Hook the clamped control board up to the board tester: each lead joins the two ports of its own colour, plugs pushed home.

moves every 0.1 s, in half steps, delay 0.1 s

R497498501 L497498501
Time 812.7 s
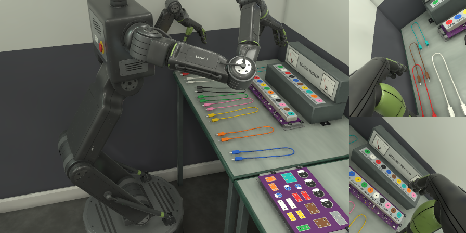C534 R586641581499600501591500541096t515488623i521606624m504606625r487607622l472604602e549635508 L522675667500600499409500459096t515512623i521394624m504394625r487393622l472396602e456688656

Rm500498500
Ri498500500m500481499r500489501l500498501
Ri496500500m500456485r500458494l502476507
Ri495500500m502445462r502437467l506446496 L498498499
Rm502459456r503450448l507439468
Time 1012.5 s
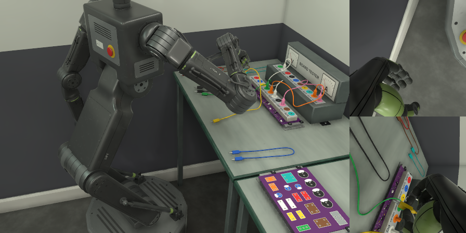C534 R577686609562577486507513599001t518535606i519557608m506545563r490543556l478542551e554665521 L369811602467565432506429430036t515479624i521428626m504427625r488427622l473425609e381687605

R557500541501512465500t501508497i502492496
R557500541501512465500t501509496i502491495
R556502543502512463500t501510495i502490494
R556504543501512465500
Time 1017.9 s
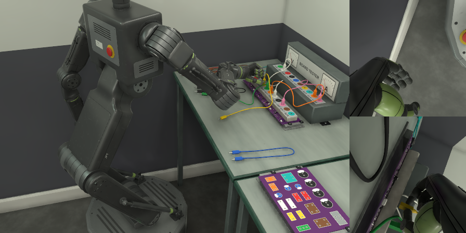C534 R603706626590534472530497595000t516536606i518557610m506545563r490543556l478542551e545676542 L368811602468565432506429430036t515479624i521428626m504427625r488427622l473425609e381687605

R494526494t506524483i506475478
R494526494
R494526494
hold
hold
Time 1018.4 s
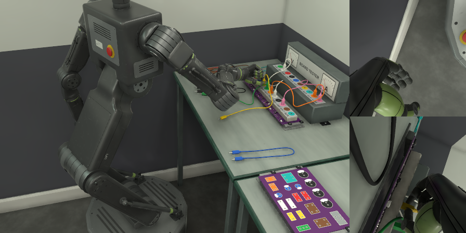C534 R603707626590533473530496595000t515537606i518558610m506545563r490543556l478542551e544676542 L368811602468565431506429430036t515479624i521428626m504427625r488427622l473425609e381687605

R496520495497500505500
R497514498
R500506500495500504500
R500500500493500503500
R501494503
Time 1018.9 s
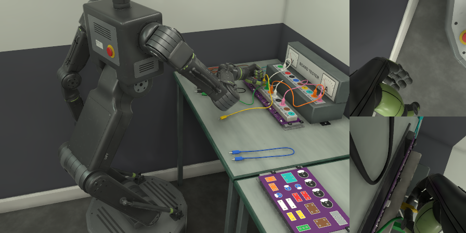C534 R603707626590534472530498595000t516537606i518558610m506545563r490543556l478542551e545676542 L369811602467565431506429430036t515479624i521428626m504427625r488427622l473425609e381687605

R502490504496500502500
Rt504522484i506476480m500500499
Rt503518488i505480485l500500499
Rt502521486i505478483
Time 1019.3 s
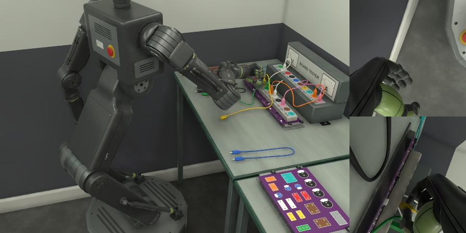C534 R604706626589534471530501595000t518536606i518557610m506545563r490543556l478542551e545676543 L369811602467565431506429430036t515479624i521428626m504427625r488427622l473425609e381687605

Rt503523483i506476480
R500498500500500500500t503524482i506475479l501500500
hold
hold
hold
R500498500500500500500
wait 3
Rt503523484i506476480
Rt501512493i503487492
Rt500499500i500499500
Rt500497500i500502500
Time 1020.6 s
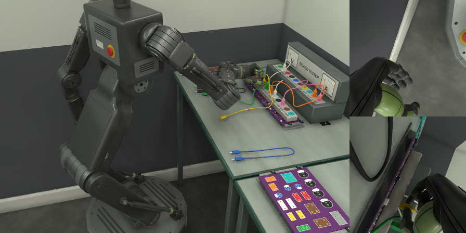C534 R604706627590534471530501595000t518536606i518557610m506545562r490543556l478542550e545676543 L369811602467565431506429430036t515479624i521428626m504427625r488427622l473425609e381687605

Rt500496500i500505500
R501500498t500491500i499511499m500499503r500498502l500499502
Rt500491501i499509499m500498507r500499504l501498506
Rt500496500i500504498m500498508r500497505l500499504
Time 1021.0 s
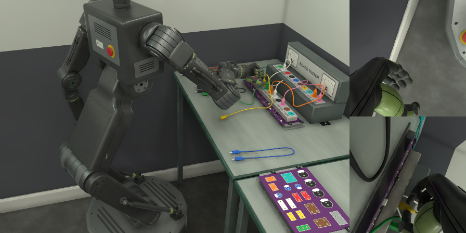C534 R604706627590534471530501595008t518531606i518563609m506545563r490542556l478541551e545676543 L369811602467565431506429430036t515479624i521428626m504427625r488427622l473425609e381687605

Ri500500499m500499507r500499506l501498503
Rt500502500m500501505r500500504l501499504
Ri500499500r500500504l501499504
R497490501m500501502
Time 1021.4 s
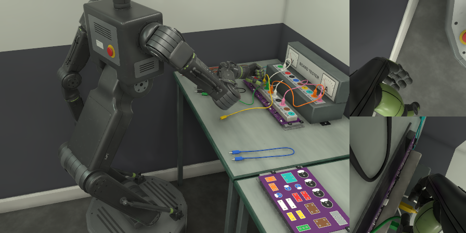C534 R604706627590534471530501595013t518527606i517567608m506543573r490541563l479539557e545676543 L369811602467565431506429430036t515479624i521428626m504427625r488427622l473425609e381687605

R491474504502500501500r500500502
R483456508
R475444510r500500501
R463448510502498508500
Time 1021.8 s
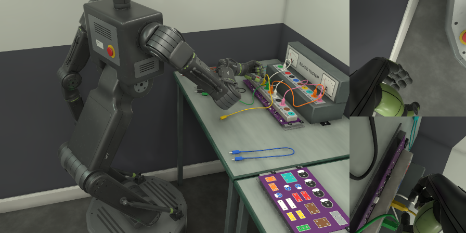C534 R601700628589535472530501595012t518528607i518566608m506544574r490540566l479539559e546675543 L369811602467565431506429430036t515479624i521428626m504427625r488427622l473425609e381687605

R453462510505498522500
R450478508506496532500
R452492508506496535500
R454500506505496537500
